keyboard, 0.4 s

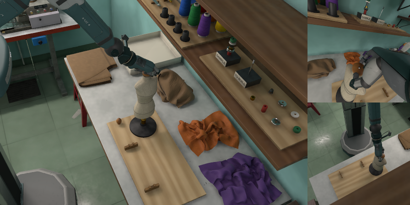R 33 931 1038, 12 91 39, 96 0 -29, 22, tips 17 21 106, 17 72 108, 6 44 68. Camera 1317, 5 73 68, 100 -7 0

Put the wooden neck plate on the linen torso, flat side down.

> f6 z2 thumb 0 -3 1 index -1 6 1
